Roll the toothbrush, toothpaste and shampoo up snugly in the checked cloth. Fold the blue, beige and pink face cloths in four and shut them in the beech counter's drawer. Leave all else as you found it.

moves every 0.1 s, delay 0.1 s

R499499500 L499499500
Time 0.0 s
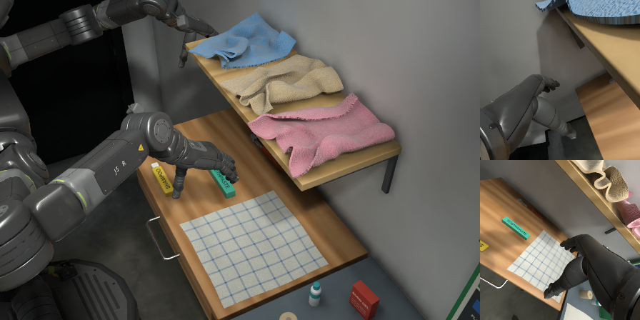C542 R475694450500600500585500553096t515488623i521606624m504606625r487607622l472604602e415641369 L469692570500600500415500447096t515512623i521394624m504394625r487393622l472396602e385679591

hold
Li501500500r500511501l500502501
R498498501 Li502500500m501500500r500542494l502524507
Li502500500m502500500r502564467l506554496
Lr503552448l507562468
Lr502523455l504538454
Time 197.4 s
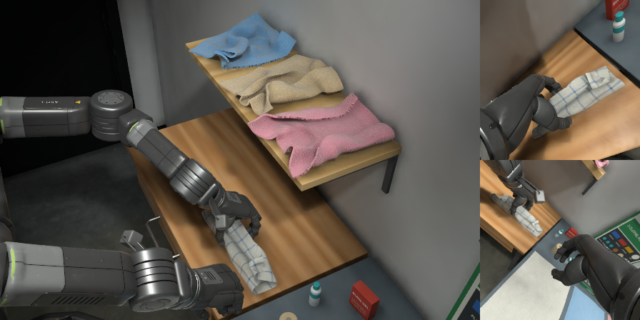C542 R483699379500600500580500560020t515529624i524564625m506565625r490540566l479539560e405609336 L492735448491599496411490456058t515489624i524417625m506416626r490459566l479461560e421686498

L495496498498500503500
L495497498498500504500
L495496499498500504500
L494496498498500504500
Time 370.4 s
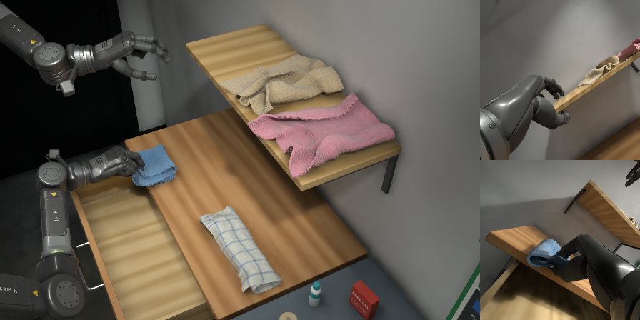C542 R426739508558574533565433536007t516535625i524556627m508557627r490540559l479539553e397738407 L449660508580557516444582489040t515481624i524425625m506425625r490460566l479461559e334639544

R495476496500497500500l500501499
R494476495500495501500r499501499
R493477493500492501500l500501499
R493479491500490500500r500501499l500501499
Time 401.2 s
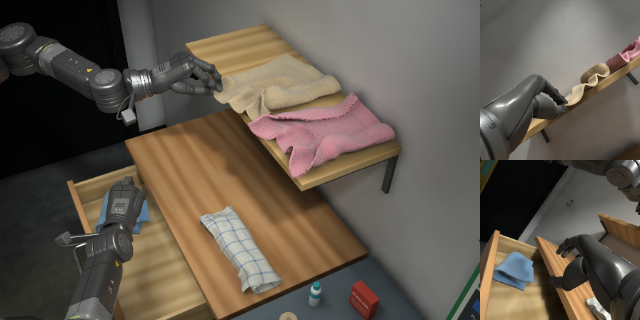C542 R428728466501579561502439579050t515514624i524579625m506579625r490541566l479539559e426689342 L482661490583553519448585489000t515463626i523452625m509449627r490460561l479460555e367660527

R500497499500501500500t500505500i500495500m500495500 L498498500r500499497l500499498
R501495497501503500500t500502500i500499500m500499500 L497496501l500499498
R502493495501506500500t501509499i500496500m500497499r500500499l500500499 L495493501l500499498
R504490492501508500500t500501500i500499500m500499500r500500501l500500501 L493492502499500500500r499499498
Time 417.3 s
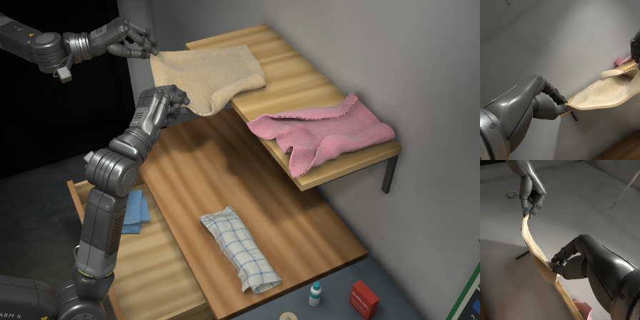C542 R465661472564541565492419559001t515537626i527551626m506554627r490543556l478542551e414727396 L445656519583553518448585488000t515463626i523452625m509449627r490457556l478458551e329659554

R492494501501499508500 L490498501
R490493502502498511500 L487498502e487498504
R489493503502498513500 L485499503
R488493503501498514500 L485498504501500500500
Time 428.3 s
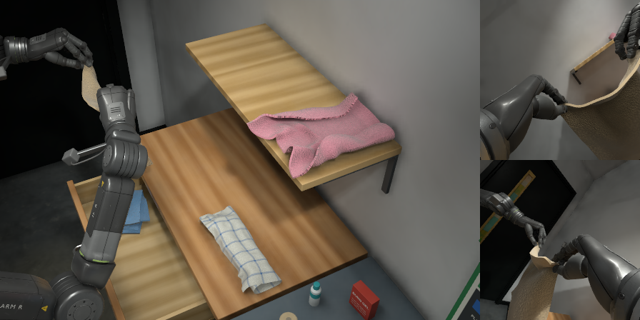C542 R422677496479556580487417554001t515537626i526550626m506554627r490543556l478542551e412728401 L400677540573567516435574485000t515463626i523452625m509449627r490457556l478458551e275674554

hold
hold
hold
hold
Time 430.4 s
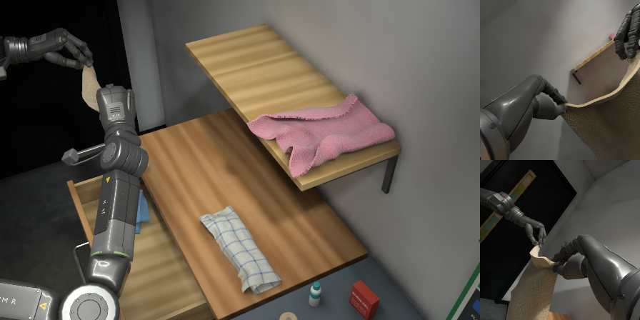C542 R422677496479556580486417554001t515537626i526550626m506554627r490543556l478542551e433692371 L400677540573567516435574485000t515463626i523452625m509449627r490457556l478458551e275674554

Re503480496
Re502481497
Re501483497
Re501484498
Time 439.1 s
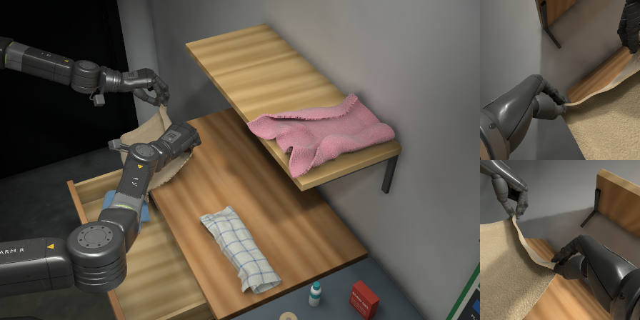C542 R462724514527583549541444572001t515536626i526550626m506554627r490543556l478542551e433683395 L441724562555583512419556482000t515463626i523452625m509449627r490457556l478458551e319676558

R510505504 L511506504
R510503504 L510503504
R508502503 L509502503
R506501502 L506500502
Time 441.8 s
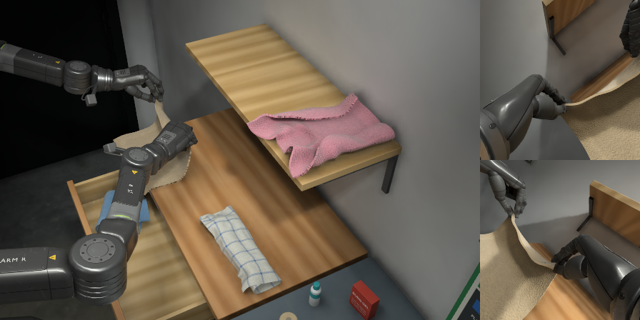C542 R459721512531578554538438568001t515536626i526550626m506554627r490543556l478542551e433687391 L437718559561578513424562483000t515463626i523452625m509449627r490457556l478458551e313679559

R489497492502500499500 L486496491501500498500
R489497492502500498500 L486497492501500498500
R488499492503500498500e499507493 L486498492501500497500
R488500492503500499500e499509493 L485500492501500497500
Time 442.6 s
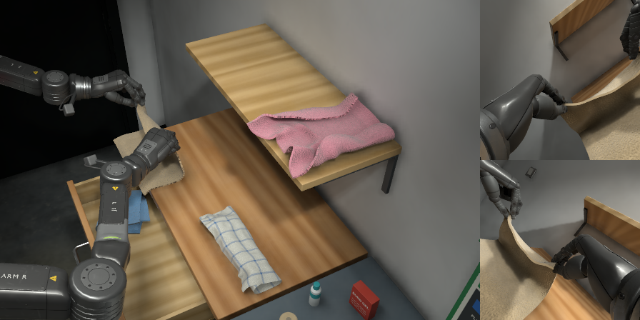C542 R449720506534573560535431563001t515537626i526550626m506554627r490543556l478542551e432695384 L425718553567573515429569484000t515463626i523452625m509449627r490457556l478458551e301683559

R489503493503500499500 L486503492501500497500
R489504493503500498500 L487504492501500497500
R489504493503500498500 L487505492501500497500
R490505493 L488507492501501497500
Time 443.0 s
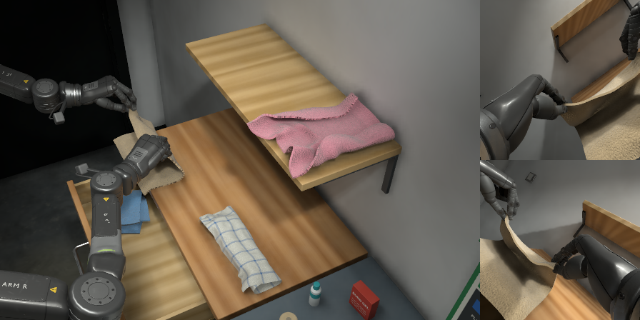C542 R444722504536569563534428560001t515537626i526550626m506554627r490543556l478542551e431701381 L419720550570569516432572485000t515463626i523452625m509449627r490457556l478458551e295686558

R490506493502500499500 L488507493500501497500
R490508494503500499500 L488509493500500497500e494501499
R490509494503500498500 L489510493501500497500
R491509494503500498500 L491510494501500498500
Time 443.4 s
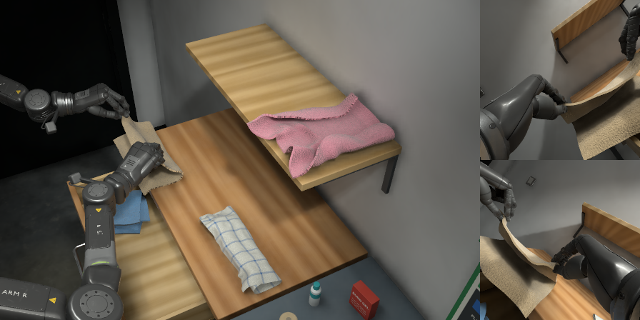C542 R440725502537566565533425558001t515537626i526550626m506554627r490543556l478542551e429707378 L414724548573566516436575485000t515463626i523452625m509449627r490457556l478458551e291687558

R492509494 L491511494501500498500
R493510494502500499500e495509496 L491511494501500498500
R493510495502500499500 L492511495500500498500
R494509496502500499500 L494510495500500498500
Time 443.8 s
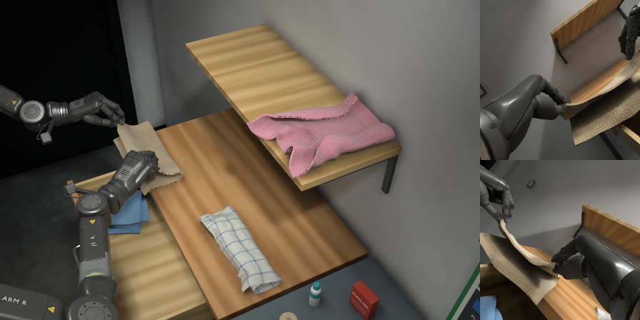C542 R437730500538564567531423555001t515537626i526550626m506554627r490543556l478542551e426712376 L411729546575563517438577486000t515463626i523452625m509449627r490457556l478458551e290689557

R496508497 L495509496
R498505497501500499500 L496506497501500499500
R498503498 L498503498
L499501498
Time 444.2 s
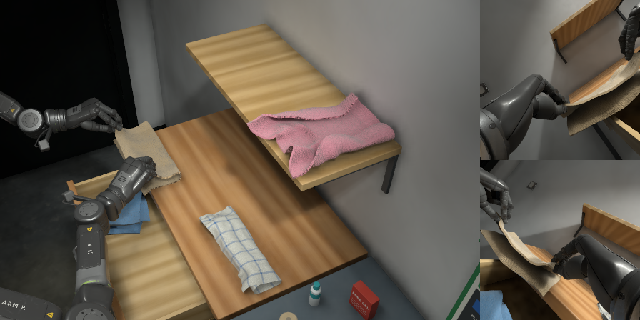C542 R436733499539562568530422554001t515537626i526550626m506554627r490543556l478542551e424716375 L409732545577562517440579486000t515463626i523452625m509449627r490457556l478458551e289690557

hold
hold
R500500498 L500500499
R500501498501500500500 L500501499
R500504497 L499503499500500499500
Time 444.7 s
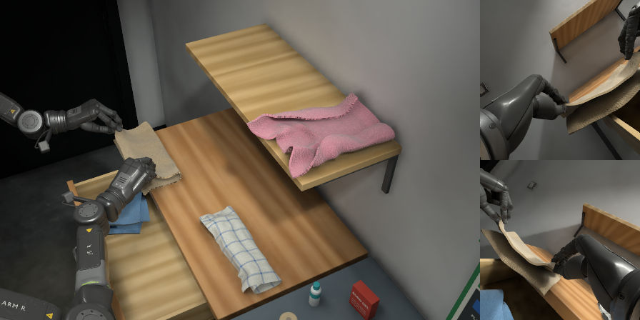C542 R436734499539562568530421554001t515537626i526550626m506554627r490543556l478542551e424717375 L409733544577562517440579487000t515463626i523452625m509449627r490457556l478458551e289691557

R500505497 L499505498
R500506497501500500500 L499506498500500499500
R500506497 L499506499
R500506497501500500500 L499506499
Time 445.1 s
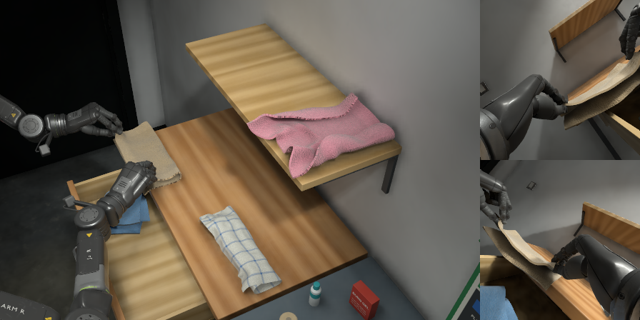C542 R436736498539561569530421553001t515537626i526550626m506554627r490543556l478542551e423719374 L409736544578561517441579486000t515463626i523452625m509449627r490457556l478458551e290692557

R500505497501500499500 L499506498501500499500
R500504498 L499504498
R500502498 L499502499
hold
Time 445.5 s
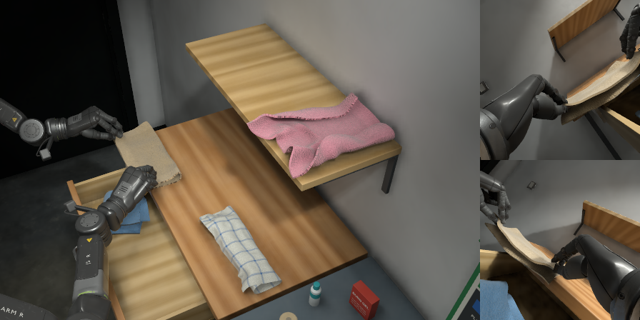C542 R436739497539560569530420552001t515537626i526550626m506554627r490543556l478542551e421721373 L408738544578560517441580487000t515463626i523452625m509449627r490457556l478458551e291694556

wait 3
Rt503526490i495490496m500488493r500500501 Lt502475491i498510496m497511494r500500501
Rt502513495i497498499m500497496r500498503l500500502 Lt501488495i500500499m498501496r500500503l501501503
Rt501498498i499509500m500506498r500498505l501497505 L500498499t500502498i501488501m498491498r500501506l501502507
Rt500493499i498513500m499510499r500498508l501497507 Lt499508499i500485501m498488499r500502506l500502505
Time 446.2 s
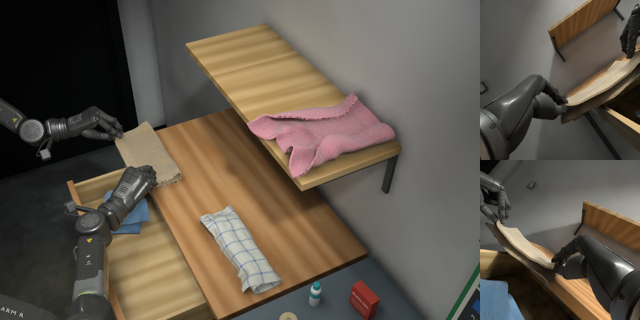C542 R436739497539560569530420552001t515537626i526551626m508555626r490542557l478542551e421721373 L408739544578560517441580487000t516463626i524451625m509448627r490457557l478459552e291694556

Rt501491499i499516500m499510500 Lt500510499i500484499m498488500
Ri499509499m500506500r500500504l500500504 Lt500508500i500491499m499493501r500501502l500500502
Rt500497500i499502499m500501500r500500502 Lt500502500i500497499m500498500r500500502
Lr500500502
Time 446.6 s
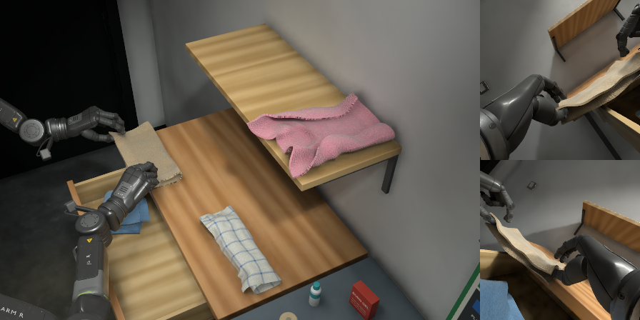C542 R436739497539560569530420552021t515529624i524566626m506565625r490540565l479539558e421721373 L408738544578560517441580487021t515471624i524435625m506435625r490459563l478461557e291694556

Ri500498500 L499498499i500501500r500500502l500500501
R500498499 L499497499
R500497499 L500496499r500501501
R499496499 L500496499r500501501l501501501
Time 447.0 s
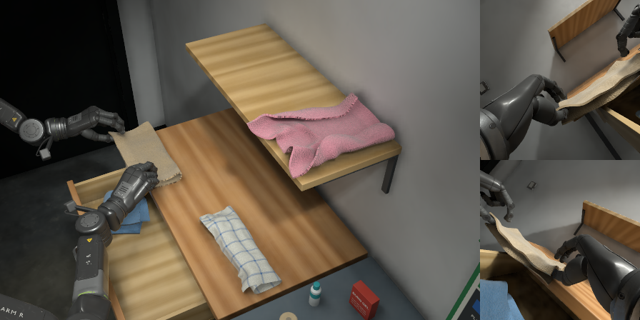C542 R436739497539560569530420552021t515529624i524564625m506564625r490540566l478539560e421721373 L408738544578560517441580487020t515471624i524436625m506435625r490459565l478460559e291694556

R499496498501500500500t500501500 L499496499
hold
R499498498
R499498498 L498498499
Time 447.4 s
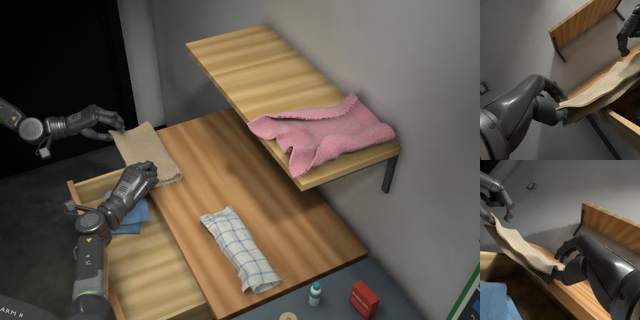C542 R436738497539560570530420552020t515529624i524564625m506564625r490540566l478539560e421721373 L408737544578560517441580487020t515471624i524436625m506435625r490460566l479461560e290693556

R498498496 L497498498
R496498494 L495498498500501500500
R495498492500501500500 L493498498
R494498491e501497495 L492498497500502500500
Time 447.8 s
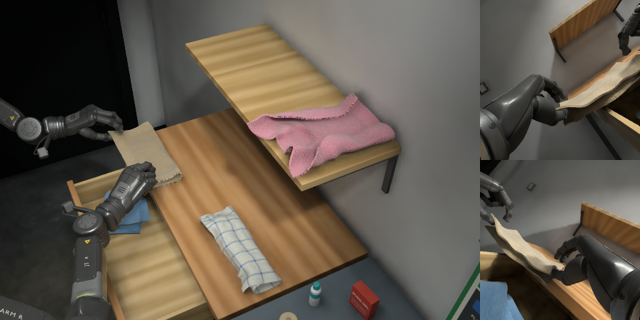C542 R435737496539560570530420552020t515530624i524564625m506564625r490540566l478539560e421721372 L407737544578560517441580487020t515471624i524436625m506435625r490460566l479461560e289693556

R493498490500501500500 L491499497500502500500
R493498488 L489499497500502500500
R491499487500501500500 L488499497500503500500
R490498486 L487499497500503500500
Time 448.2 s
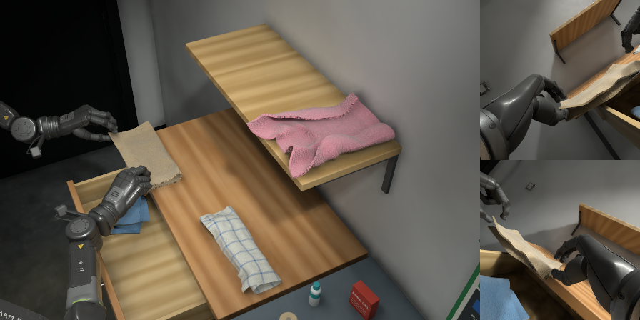C542 R432737491540560569531420552020t515530624i524564625m506564625r490540566l478539560e421721368 L403737543579560514441580489020t515471624i524436625m506435625r490460566l479461560e286691556

R491499487500501500500 L489499497500502500500
R494499491500501500500 L492498497500502500500
R496499494 L495498499
L498499499
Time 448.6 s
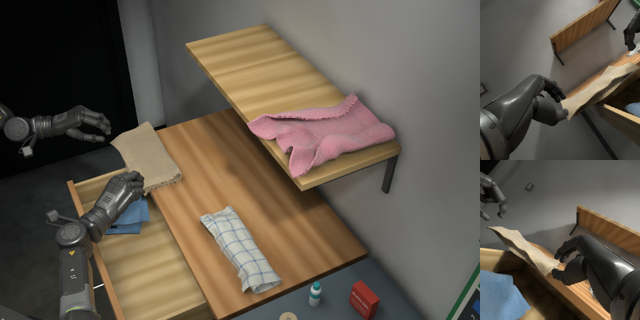C542 R429737487541560568531420551020t515530624i524564625m506564625r490540566l478539560e420722365 L398737542579560512441580491020t515471624i524436625m506435625r490460566l479461560e282689556

hold
hold
hold
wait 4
Le497503499
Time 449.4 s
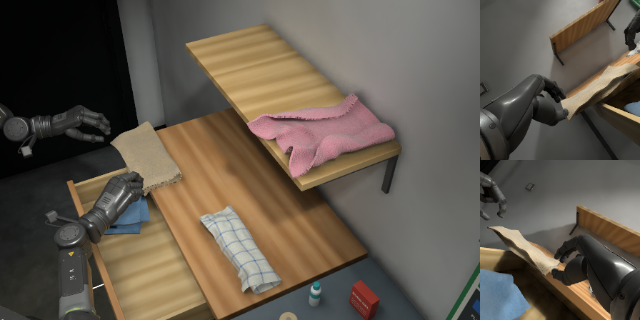C542 R429737487541560568531420551020t515530624i524564625m506564625r490540566l478539560e419722364 L398737542579560512440580491020t515471624i524436625m506435625r490460566l479461560e282688555

Le495508497
hold
Le495507497
R500499499
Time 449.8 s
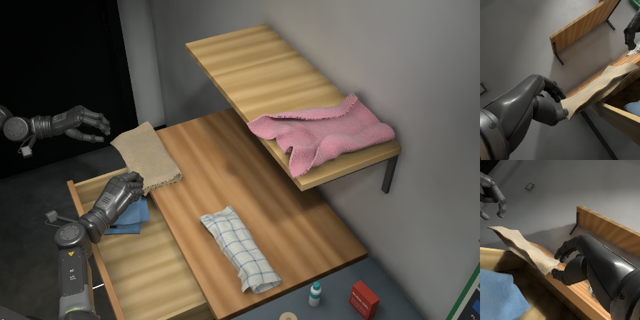C542 R428737487541560568531420551020t515530624i524564625m506564625r490540566l478539560e420722364 L398737542579560512440580491020t515471624i524436625m506435625r490460566l479461560e280690555

Le494509496
Le494510496
Le493511495
Le494510495
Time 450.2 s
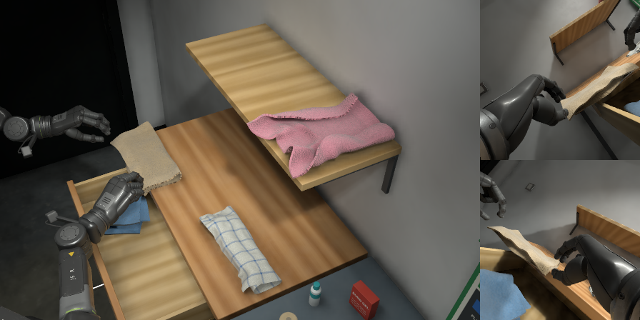C542 R429737487541560568531420551020t515530624i524564625m506564625r490540566l478539560e420722364 L398737542579560511440580491020t515471624i524436625m506435625r490460566l479461560e278694553

Le494512494
Le493513494
Le493514493
Le492516491
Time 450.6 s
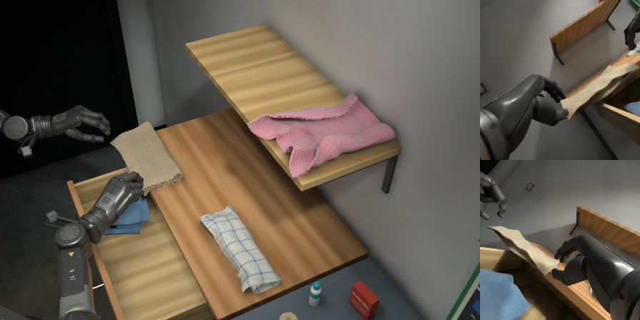C542 R429737487541560568531420551020t515530624i524564625m506564625r490540566l478539560e420722364 L398737542579560512440580491020t515471624i524436625m506435625r490460566l479461560e275699551

Le492518489
Le492521488
Le492523486
Le493524484
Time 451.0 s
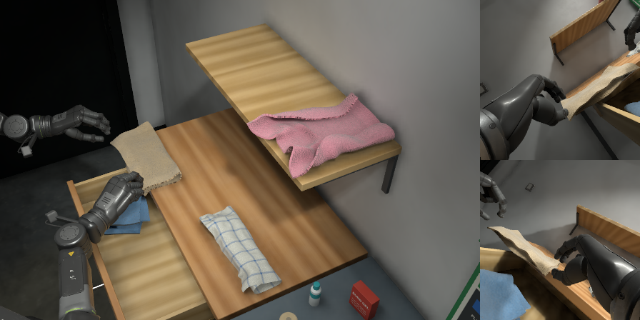C542 R428737487541560568531420551020t515530624i524564625m506564625r490540566l478539560e420722364 L398737542579560511440580491020t515471624i524436625m506435625r490460566l479461560e272706547

Le494524483
Le495524483
Le497521485
Le498517487
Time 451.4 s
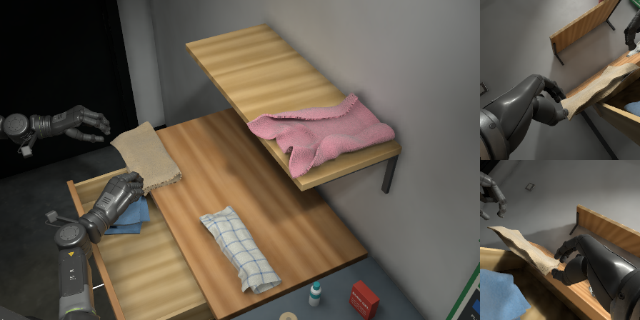C542 R428737487541560568531420551020t515530624i524564625m506564625r490540566l478539560e419722364 L398737542579560512440580491020t515471624i524436625m506435625r490460566l479461560e269716540

Le499515488
Le499512490
L499499500t500506500i500494500m500495500
L499499501500501500500t500511500i500489500m500489500
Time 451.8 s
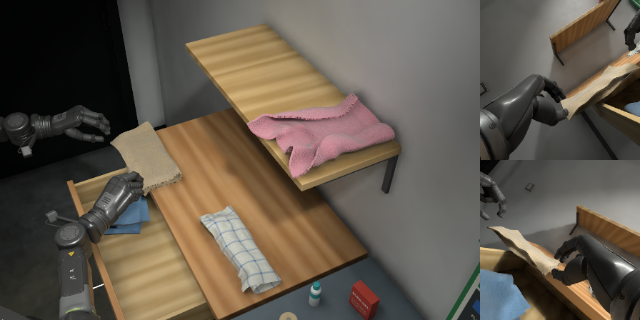C542 R429737487541560568531420551020t515530624i524564625m506564625r490540566l478539560e420722364 L398737542579560511440580491021t515471624i524436625m506435625r490460566l479461560e268723535

L498498503500503500500t500512500i500489500m500489500
L497498505500505501500
L496498507500507501500i500497500
L495498509500509501500
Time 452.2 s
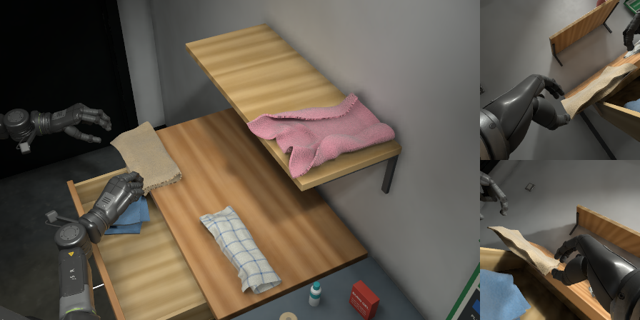C542 R429737487541560568531420551020t515530624i524564625m506564625r490540566l478539560e420722364 L397737544579561507439579494044t515483624i524424625m506424625r490460566l479461560e268723534

L494499509500510501500
L494498509500510502500
L494498509500510502500e503495506
L495498509501511502500
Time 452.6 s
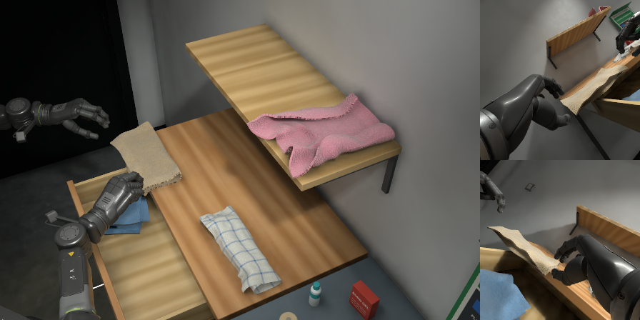C542 R429737487541560568531420551020t515530624i524564625m506564625r490540566l478539560e420722364 L395737548578563496437578503045t515483624i524423625m506423625r490460566l479461560e268725533

L496498508501511501500
L497498506500510501500
L498498505500510502500
L499499506501510502500
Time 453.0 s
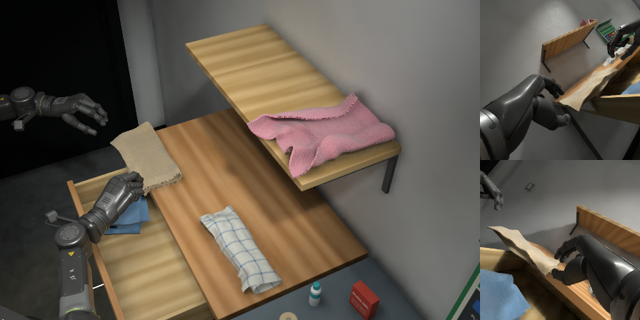C542 R429737487541560568531420551020t515530624i524564625m506564625r490540566l478539560e420722364 L393736551575564484437577513045t515483624i524423625m506423625r490460566l479461560e271723536

L500499507501510502500
L502499507501510502500
L503500507501510502500
L504500507501510502500
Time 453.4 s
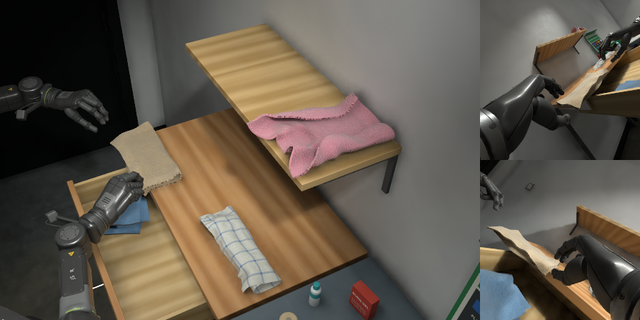C542 R429737487541560568531420551020t515530624i524564625m506564625r490540566l478539560e420722364 L393737554570566474438575524045t515483624i524423625m506423625r490460566l479461560e276721540

L505500508501511502500
L506500507501511502500
L507500507501510502500
L507500507501510502500
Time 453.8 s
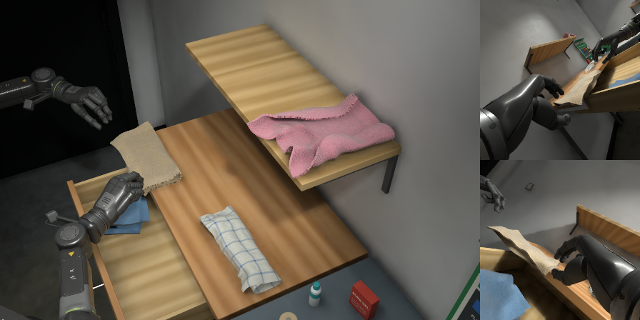C542 R429737487541560568531420551020t515530624i524564625m506564625r490540566l478539560e420722364 L395737557563569464441573534045t515483624i524423625m506423625r490460566l479461560e286720544

L508500506501510502500
L508501505502510502500
L510501504502510502500
L513502503502511502500
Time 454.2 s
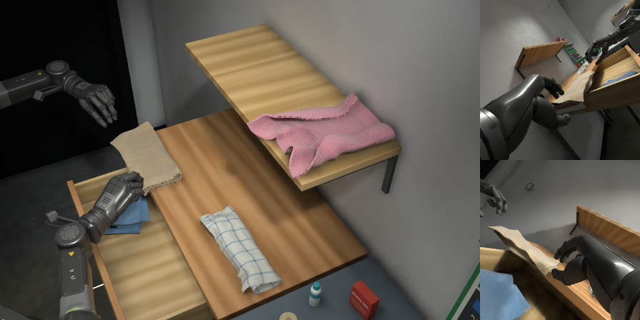C542 R429737487541560568531420551020t515530624i524564625m506564625r490540566l478539560e420722364 L399738560555571456445570544045t515483624i524423625m506423625r490460566l479461560e299719547

L515503502502511502500
L517503501502511502500
L517503498502510501500
L516503496502510501500
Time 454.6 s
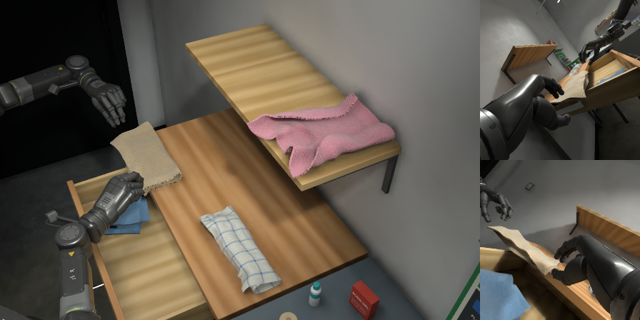C542 R429737487541560568531420551020t515530624i524564625m506564625r490540566l478539560e420722364 L405740561546573449451568554045t515483624i524423625m506423625r490460566l479461560e317715548

L514503493501509501500
L514501489501507501500
L513501486501506501500
L511501485500504500500
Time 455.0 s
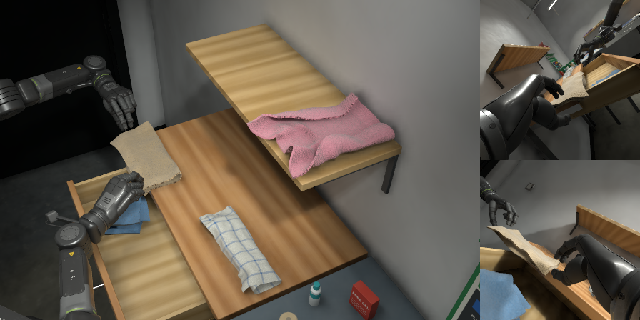C542 R429737487541560568531420551020t515530624i524564625m506564625r490540566l478539560e420722364 L411742557538574445457567561045t515483624i524423625m506423625r490460566l479461560e334710546

L509500486500503500500
L506500489
L504499493
L501499496
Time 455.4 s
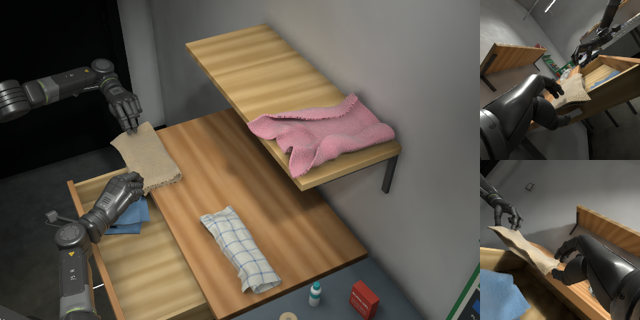C542 R429737487541560568531420551020t515530624i524564625m506564625r490540566l478539560e420722364 L415743552536574444460567563045t515483624i524423625m506423625r490460566l479461560e339709544

hold
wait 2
L499499499
L499501499
L499502498500501500500
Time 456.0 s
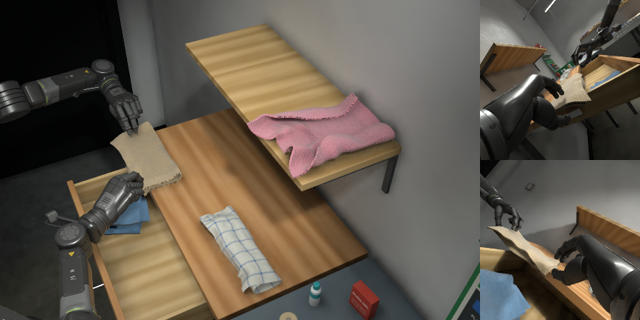C542 R429737487541560568531420551020t515530624i524564625m506564625r490540566l478539560e420722364 L415743552536574444460567562045t515483624i524423625m506423625r490460566l479461560e338710544

L500502498
L500502498
L499502498
L499502498
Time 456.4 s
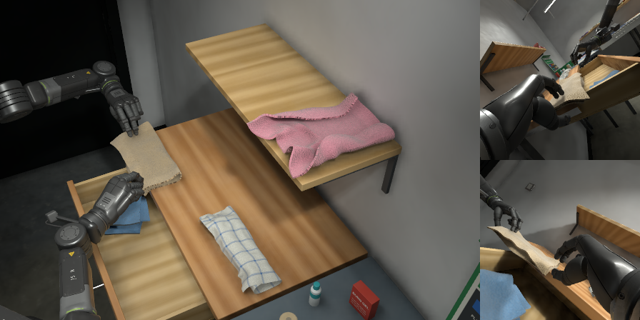C542 R429737487541560568531420551020t515530624i524564625m506564625r490540566l478539560e420722364 L415744552536574443460567563045t515483624i524423625m506423625r490460566l479461560e340709543

L500502498
L500502498
L499502498
L499502498
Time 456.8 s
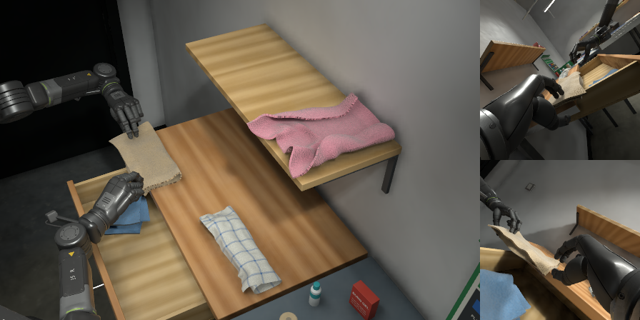C542 R429737487541560568531420551020t515530624i524564625m506564625r490540566l478539560e420722364 L415746552536574443460567563045t515483624i524423625m506423625r490460566l479461560e341709543

hold
L499498499
hold
hold
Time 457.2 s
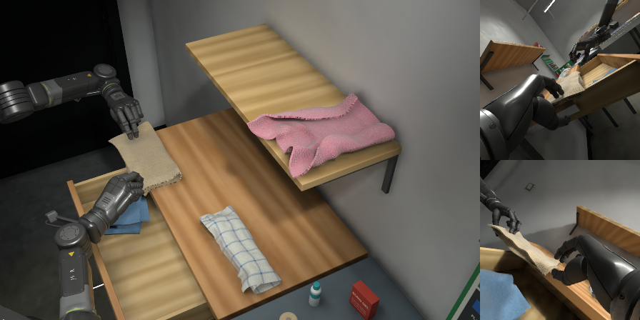C542 R429737487541560568531420551020t515530624i524564625m506564625r490540566l478539560e420722364 L415746552536574443460567563046t515483624i524423625m506423625r490460566l479461560e342709542

hold
hold
Li500501501
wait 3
L499499500
L499499501501500499500
L498499501i499501499
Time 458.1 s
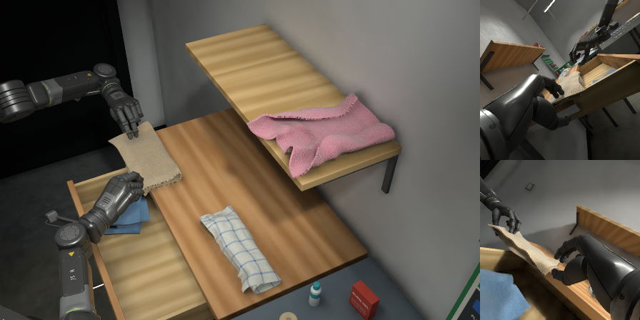C542 R429737487541560568531420551020t515530624i524564625m506564625r490540566l478539560e420722364 L415746552536574443460567563046t515484624i524423626m506422625r490460566l479461560e342708542

L498499501m499502500
hold
L499499500
hold
